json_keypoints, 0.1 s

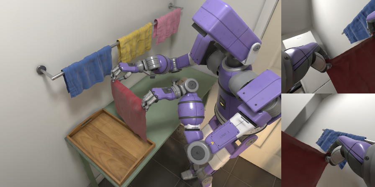R 544 -252 339, 74 0 -67, 67 0 74, 0, tips 14 43 122, 21 53 125, 4 57 124, -12 52 121. L 447 -31 340, 74 3 -67, -66 -13 -74, 0, tips 16 -41 122, 21 -52 125, 4 -53 124, -12 -48 121. Base. Camera 620 554 972, -19 -71 -68, -96 28 -2
{"right": {"points": [455.4, -252.5, 420.3, 537.4, -252.0, 332.0, 550.8, -252.0, 346.8], "thumb": [14.3, 43.1, 121.8], "index": [21.2, 53.4, 124.9], "middle": [4.1, 57.4, 123.5], "ring": [-12.3, 52.1, 121.4]}, "left": {"points": [358.1, -34.8, 420.1, 440.8, -32.1, 332.6, 454.0, -29.6, 347.4], "thumb": [15.5, -41.5, 122.0], "index": [21.2, -52.5, 124.7], "middle": [4.4, -52.7, 123.6], "ring": [-12.1, -47.8, 121.2]}, "base": [0.0, 0.0, 0.000]}

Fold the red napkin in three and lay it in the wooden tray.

{"right": {"points": [466.3, -253.1, 420.2, 548.1, -249.1, 332.0, 561.6, -248.4, 346.7], "thumb": [16.5, 49.2, 119.2], "index": [20.2, 47.6, 121.9], "middle": [4.0, 57.8, 123.5], "ring": [-12.3, 50.9, 121.3]}, "left": {"points": [357.9, -41.3, 419.9, 440.0, -35.2, 331.9, 453.4, -32.1, 347.0], "thumb": [16.7, -48.1, 119.4], "index": [20.1, -45.8, 121.6], "middle": [4.4, -52.5, 123.3], "ring": [-12.1, -48.1, 121.2]}, "base": [0.0, 0.2, 0.000]}
